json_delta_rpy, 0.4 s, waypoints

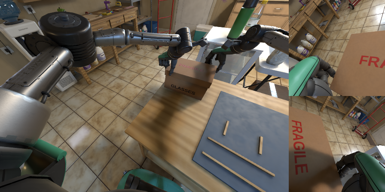R 735 -136 126, 1 -1 -100, 82 57 0, 41, tips 12 12 124, 23 77 125, 7 60 126, -10 43 56, -22 42 51. L 644 85 125, 1 0 -100, -82 -58 0, 22, tips 14 -22 124, 14 -72 125, 6 -45 63, -10 -43 56, -22 -42 51. Base. Head 20 40. Camera 151 28 474, 60 26 -75, 34 -94 -6

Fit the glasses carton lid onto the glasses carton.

{"right": {"position": {"x": -0.7, "y": 1.9, "z": -2.0}, "rotation": {"roll": 0.1, "pitch": 0.0, "yaw": 0.1}, "grip": 0.28, "thumb": {"thumb_x": 3.0, "thumb_y": 11.9, "thumb_z": -1.0}, "index": {"index_x": 0.0, "index_y": -6.3, "index_z": -0.8}, "middle": {"middle_x": -0.2, "middle_y": -2.7, "middle_z": -1.8}, "ring": {"ring_x": -0.3, "ring_y": -0.6, "ring_z": 0.2}, "little": {"little_x": 1.0, "little_y": -1.8, "little_z": 1.5}}, "left": {"position": {"x": 0.7, "y": -1.9, "z": -2.0}, "rotation": {"roll": -0.1, "pitch": -0.2, "yaw": -0.3}, "grip": 0.08, "thumb": {"thumb_x": 3.8, "thumb_y": -10.2, "thumb_z": -1.6}, "index": {"index_x": 2.3, "index_y": 11.3, "index_z": -2.3}, "middle": {"middle_x": 0.0, "middle_y": 0.8, "middle_z": 0.7}, "ring": {"ring_x": -0.2, "ring_y": 0.2, "ring_z": -0.1}, "little": {"little_x": 1.0, "little_y": 1.7, "little_z": 1.7}}, "base": {"forward": 0.0, "left": -0.4, "turn_left": 0.0}}
